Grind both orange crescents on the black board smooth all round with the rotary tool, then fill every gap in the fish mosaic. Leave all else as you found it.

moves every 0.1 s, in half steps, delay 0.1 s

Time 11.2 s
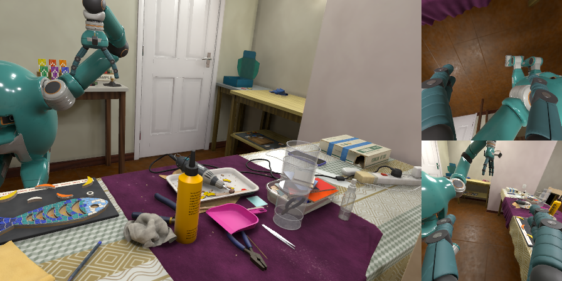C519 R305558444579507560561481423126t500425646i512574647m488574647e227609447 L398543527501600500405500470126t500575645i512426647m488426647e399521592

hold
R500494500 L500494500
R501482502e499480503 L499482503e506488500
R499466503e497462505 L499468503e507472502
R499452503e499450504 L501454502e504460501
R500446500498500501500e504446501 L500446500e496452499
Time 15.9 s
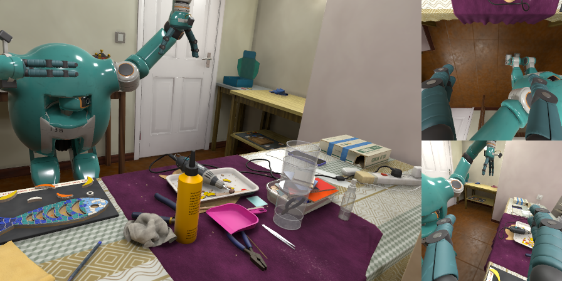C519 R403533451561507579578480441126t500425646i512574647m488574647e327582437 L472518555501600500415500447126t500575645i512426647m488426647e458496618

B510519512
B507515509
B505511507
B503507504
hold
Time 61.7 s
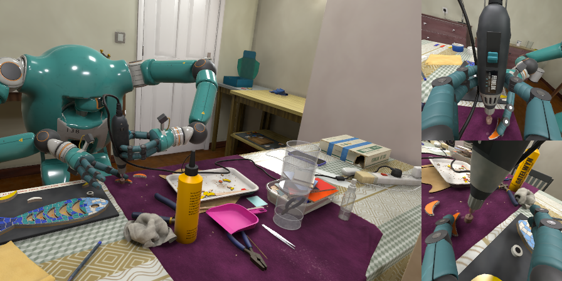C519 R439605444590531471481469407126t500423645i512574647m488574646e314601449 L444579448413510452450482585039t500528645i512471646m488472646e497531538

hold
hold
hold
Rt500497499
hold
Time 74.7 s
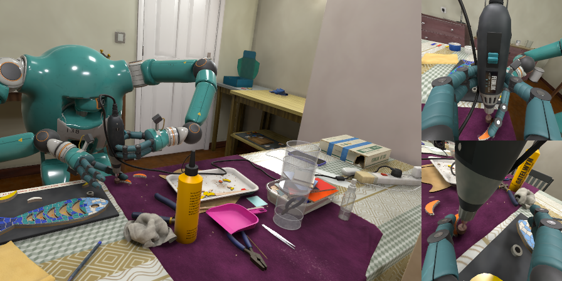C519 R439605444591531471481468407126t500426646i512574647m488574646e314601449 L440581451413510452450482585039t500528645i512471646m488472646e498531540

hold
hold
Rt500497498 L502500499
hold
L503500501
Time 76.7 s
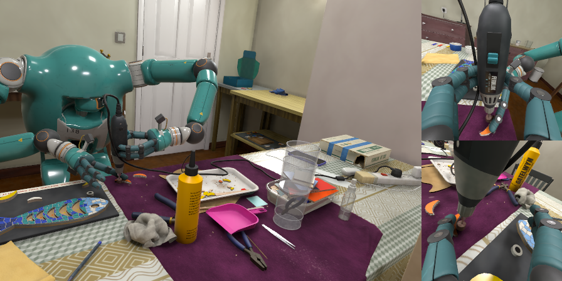C519 R439605444591531471481468407126t500426646i512574647m488574646e314601449 L442581452413510451450482585039t500528645i512471646m488472646e499531541

hold
L502498499
hold
Rt500497498 L504498501
hold
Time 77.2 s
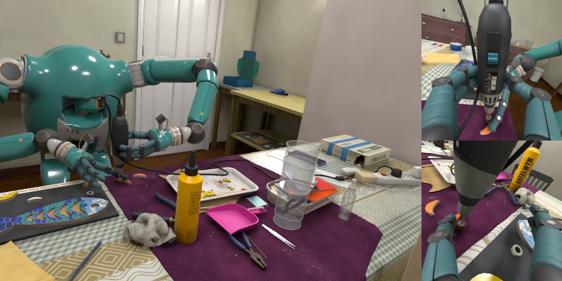C519 R439605444591531471481468407126t500426646i512574647m488574646e314601449 L442581452413510451450482585039t500528645i512471646m488472646e499531541

hold
L502500499
Rt500497499
L502500499
L503498501
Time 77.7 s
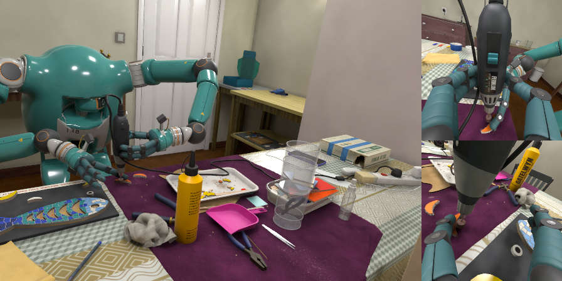C519 R439605444590531471481468407126t500426645i512574647m488574646e314601449 L443581452413510451450482585039t500528645i512471646m488472646e499531541

hold
L504500499
L504500499
hold
hold
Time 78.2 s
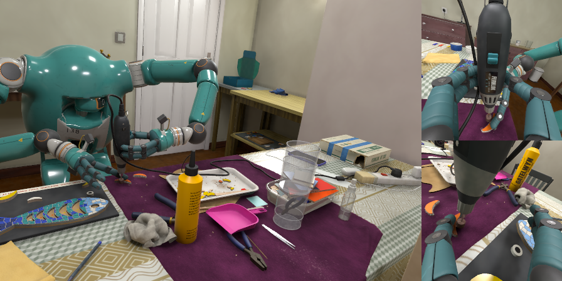C519 R439605444590531471481468407126t500426646i512574647m488574646e314601449 L444581452413510452451482585039t500528645i512471646m488472646e499531541

Rt500498499 L502498499
L504498499
hold
Rt500498500 L504500501
hold
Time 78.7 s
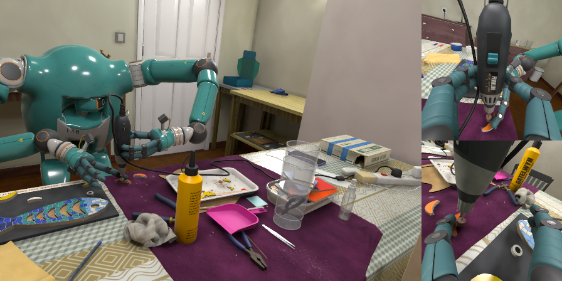C519 R439605444590531471481468407126t500426645i512574647m488574646e314601449 L444580452413510451450482585039t500528645i512471646m488472646e499531541

Rt500499500 L502500499
hold
Rt500498499
hold
hold
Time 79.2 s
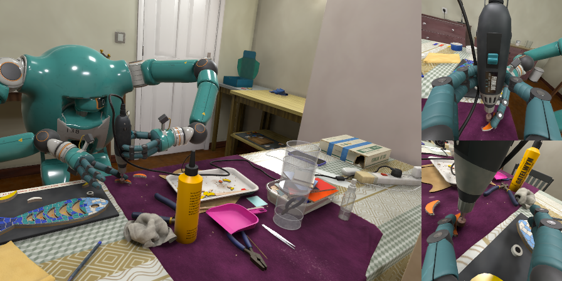C519 R439605444591531471481468407126t500426646i512574647m488574646e314601449 L444580452413510451450482585039t500528645i512471646m488472646e499531541

Rt500497499
L502502499
hold
Rt500497498
hold
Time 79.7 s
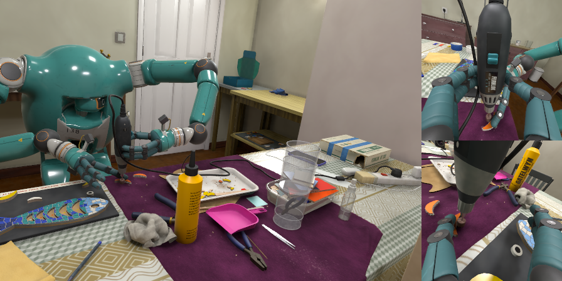C519 R439605444591531471481468407126t500426646i512574647m488574646e314601449 L444581452413510451450482585039t500528645i512471646m488472646e499531541

hold
hold
hold
Rt500497499 L502498499
hold
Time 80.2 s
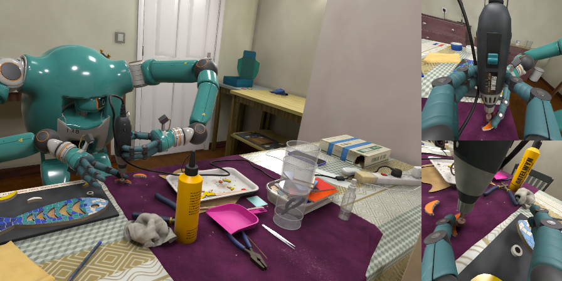C519 R439605444590531471481468407126t500426645i512574647m488574646e314601449 L444581452413510451450482585039t500528645i512471646m488472646e499531541

Rt500498500 L504498499
hold
L504500499
hold
Rt500498499
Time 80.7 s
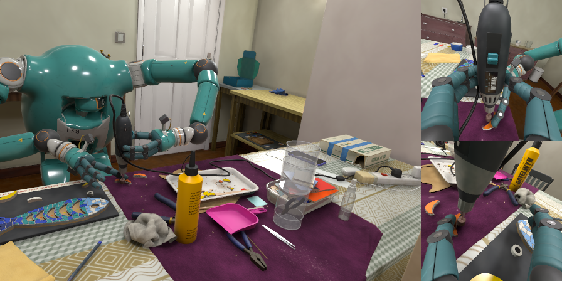C519 R439605444591531471481468407126t500426646i512574647m488574646e314601449 L445581452413510451450482585039t500528645i512471646m488472646e499531541

L503500501
hold
Rt500497499 L504498499
L504498499
hold
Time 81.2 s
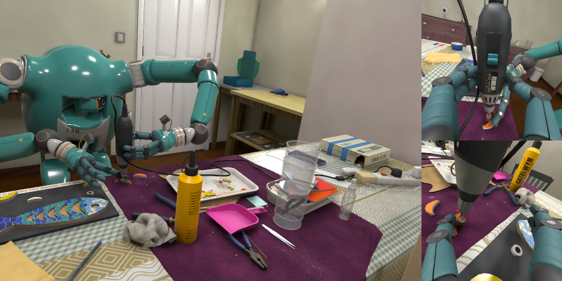C519 R439605444591531471481468407126t500426646i512574647m488574646e314601449 L445581452413510451450482585039t500528645i512471646m488472646e499531541

Rt500497498
L504500499
hold
Rt500496498
L502498499
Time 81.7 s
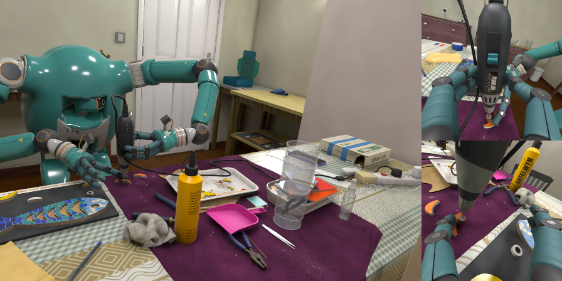C519 R439605444591531471481468407126t500426645i512574647m488574646e314601449 L446581452413510451450482585039t500528645i512471646m488472646e499532541

Rt500497499
L504500499
Rt500498500 L504500499
hold
Rt500498500 L504498499
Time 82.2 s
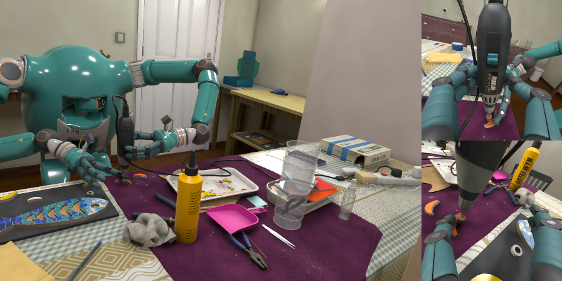C519 R439605443590531471481468407126t500425645i512574647m488574646e314601449 L446581452413510451450482585039t500528645i512471646m488472646e499532541

hold
Rt500498499
L504500499
hold
hold
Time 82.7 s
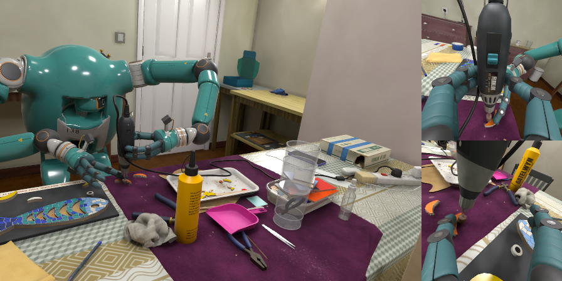C519 R439605444591531471481468407126t500426646i512574647m488574646e314601449 L447581452413510451450482585039t500528645i512471646m488472646e499532541

Rt500497498 L502500499
L504500499
hold
hold
Rt500497499 L502498499
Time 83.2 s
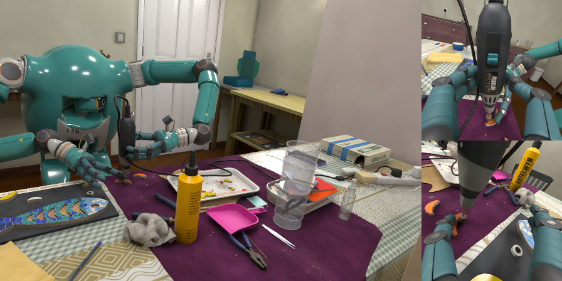C519 R439605444590531471481468407126t500426645i512574647m488574646e314601449 L447581452413510451450482585039t500528645i512471646m488472646e499532541

hold
Rt500498500 L504498499
hold
Rt500499500 L504500499
hold
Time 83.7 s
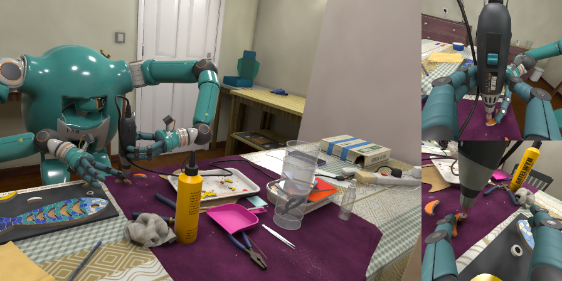C519 R439605444590531471481468407126t500426646i512574647m488574646e314601449 L448581452413510451450482585039t500528645i512471646m488472646e499532541

hold
L502498499
L504498499
hold
L504500499
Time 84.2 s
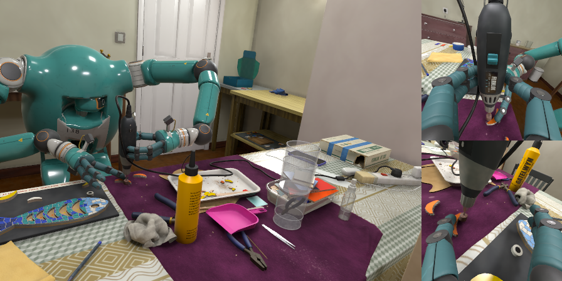C519 R439605444591531471481468407126t500426646i512574647m488574646e314601449 L448581451413510451450482585039t500528645i512471646m488472646e499532541

hold
Rt500498499
hold
L503498497
hold
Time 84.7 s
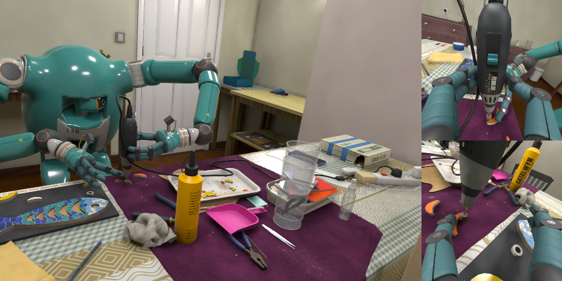C519 R439605444591531471481468407126t500426646i512574647m488574646e314601449 L449581451413510451450482585039t500528645i512471646m488472646e499532541

L504500499
hold
L504500499
hold
hold
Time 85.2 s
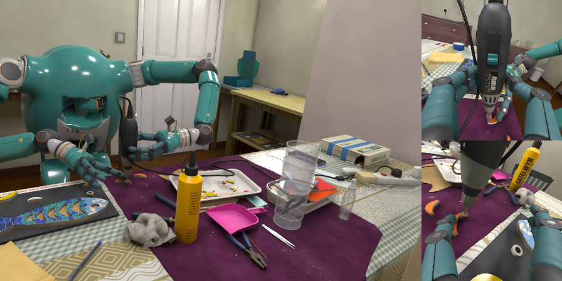C519 R439605444591531471481468407126t500426646i512574647m488574646e314601449 L449581451413510451450482585039t500528645i512471646m488472646e499532541

Rt500499500
L504498499
hold
hold
L501500497
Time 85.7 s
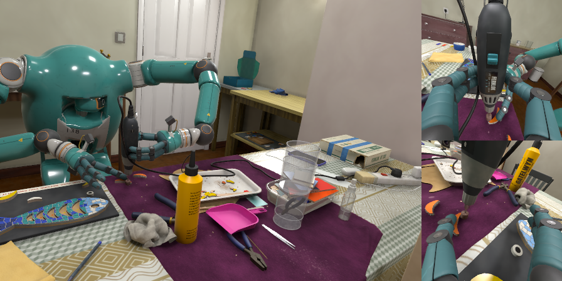C519 R439605444591531471481468407126t500427646i512574647m488574646e314601449 L450581451413510451450482585039t500528645i512471646m488472646e499532541

Rt500497499
L504500499
L504498499
Rt500496498
hold
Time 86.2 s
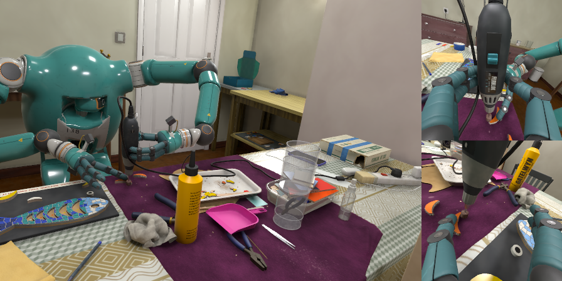C519 R439605444591531471481468407126t500427647i512574647m488574646e314601449 L450581451413510451450482585039t500528645i512471646m488472646e499532541

L504500499
hold
hold
L501498497
hold
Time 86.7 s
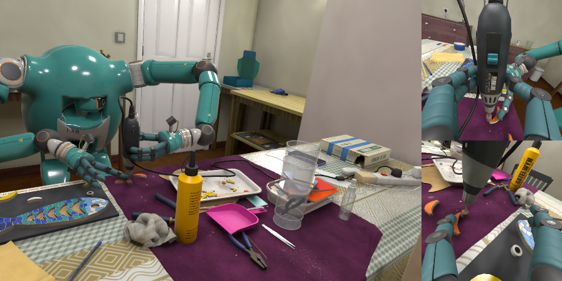C519 R439605443590531471481468407126t500427646i512574647m488574646e314601449 L450581451413510451450482585039t500528645i512471646m488472646e499533540

hold
L504498499
hold
hold
L501500497
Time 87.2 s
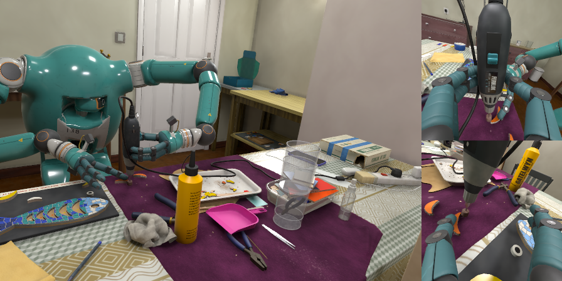C519 R439605443590531471481468407126t500427646i512574647m488574646e314601449 L451581450413510451450482585039t500528645i512471646m488472646e499533540

hold
hold
hold
L496500493
L492500488
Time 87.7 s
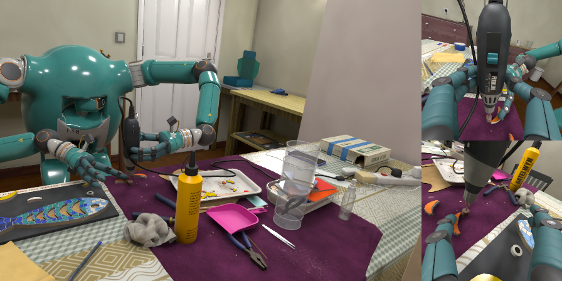C519 R439605443590531471481468407126t500427646i512574647m488574646e314601449 L451581450413510451450482585039t500528645i512471646m488472646e499533540

L491500484
L492498484
L494498489
hold
hold
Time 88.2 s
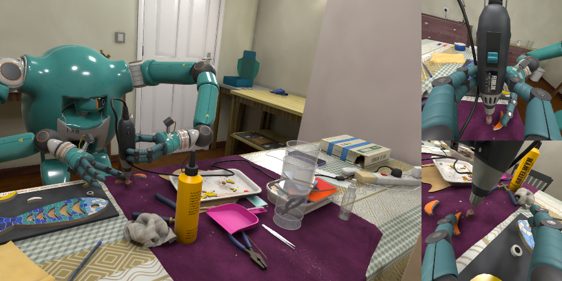C519 R439605443590531471481468407126t500427646i512574647m488574646e314601449 L449581447413510452450482585039t500528645i512471646m488472646e497533537

hold
hold
hold
hold
hold
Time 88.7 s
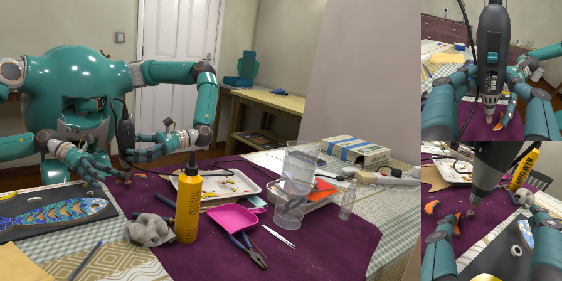C519 R439605443590531471481468407126t500427646i512574647m488574646e314601449 L449581447413510452450482585039t500528645i512471646m488472646e497533537

Rt500497499
hold
hold
hold
hold
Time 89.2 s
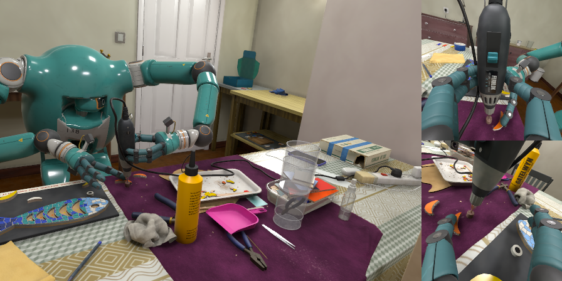C519 R439605443590531471481468407126t500427646i512574647m488574646e314601449 L449581447413510452450482585039t500528645i512471646m488472646e497533537

Rt500496499
hold
hold
R499516496t500496498 L502496499
R499510498 L502492499
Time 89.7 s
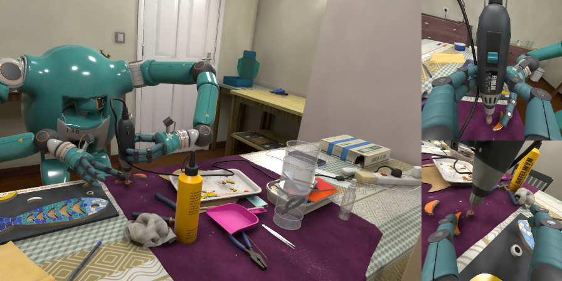C519 R439605443590531471481468407126t500427647i512574647m488574646e314601449 L449581447413510452450482585039t500528645i512471646m488472646e497533537

R502502499t500495498e506492492 L503486501498500501500
R503494501493500504500 L503486508496500501500
R503480501495498504500t500496498 L506488517492500501500
R505472503495490504500 L509492527487500500500
R514476504496472506500t500501500 L511494532485500499500
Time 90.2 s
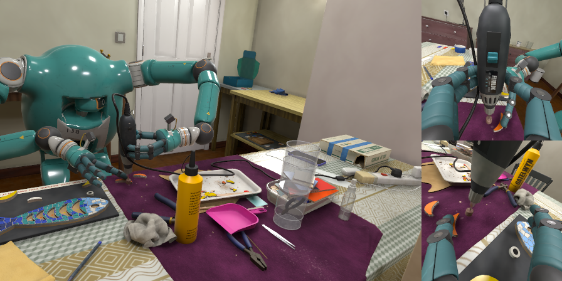C519 R439603443590533470482466408126t500422645i512574647m488574646e316599447 L449578448413509451450484585039t500528645i512471646m488472646e498532540

R518486504499456509500t500502501 L511496532487500498500
R518492503501454508500t500503501 L508496529489502499500
R516494503500458506500t500502501 L506496523490502501500
R516496503499462504500 L507496521490500501500e506500517
R511496501501472502500 L503498516494500500500e504498511
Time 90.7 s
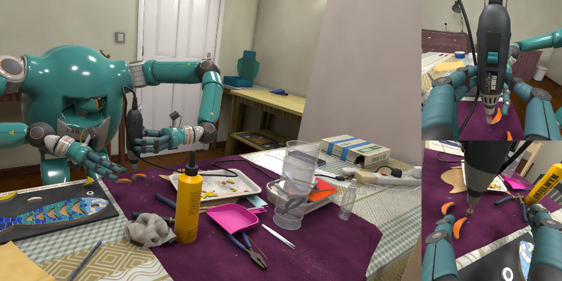C519 R444600446592538502516465408126t500425645i512574647m488574646e316575434 L452577456413503451451494587039t500528645i512471646m488472646e502533547

R506498498501484502500 L501498508496500499500e501498504
R502502499501488502500e518450490 L499498504
R502502499501490502500e517468494 L500498506497500499500
R504500501501490502500 L500500506
R508498499498490501500e510500499 L500498506498500501500
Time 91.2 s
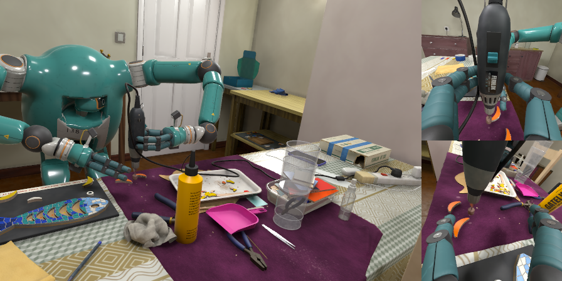C519 R446600446590539517532465412126t500425646i512574647m488574646e322556429 L452577459413502451451498587039t500528645i512471646m488472646e503533549

R507502502498490501500 L500498506496500501500
R505500503501490502500 L500498506
R503500503503488501500 L500498506497500499500
R504500501500488500500 L500498506497500499500
R508502499500484500500 L499498509496500499500
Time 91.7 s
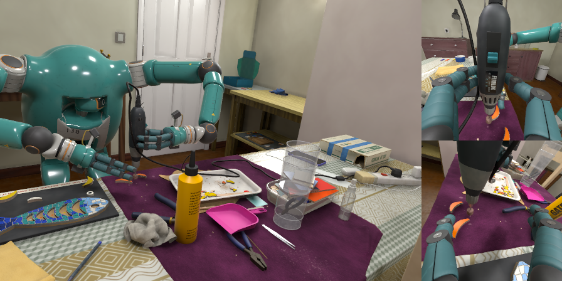C519 R447599446588540525540466415126t500425646i512574647m488574646e323562430 L452577460413500451451500587039t500528645i512471646m488472646e503533551

R518502503500466500500 L496500518492500501500
R525504506502448499500 L492502526487500500500
R530502507503440497500 L488504527485500501500
R528504508504440494500 L484504528485502501500
R524508509504446494500 L480506528487502498500
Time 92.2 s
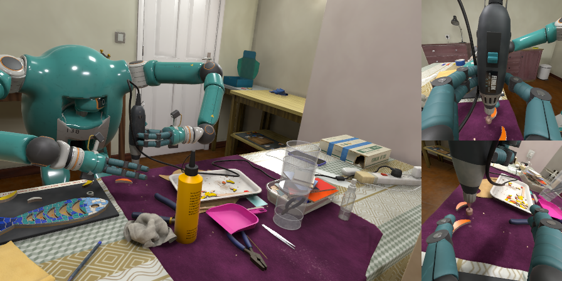C519 R452599447573538556568466435126t500425646i512574647m488574646e337575433 L451577465413496450450508586039t500528645i512471646m488472646e505535555

R519510506505458496500 L480504528485500499500
R509510503501476497500 L480506528485500499500
R502512499 L482506527487500500500
L482502521489500499500
L488500515
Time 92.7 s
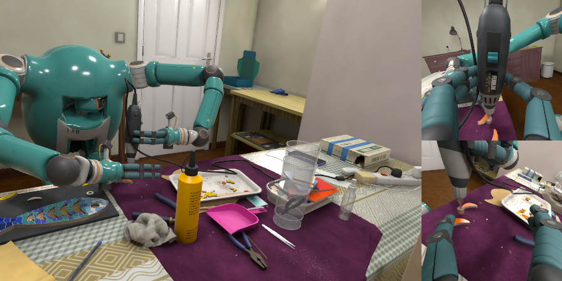C519 R456601449554532578583464457126t500425646i512574647m488574646e359576439 L446579472413491452451518585039t500528645i512471646m488472646e506538560

R500502500
L499500503498502501500
hold
hold
hold
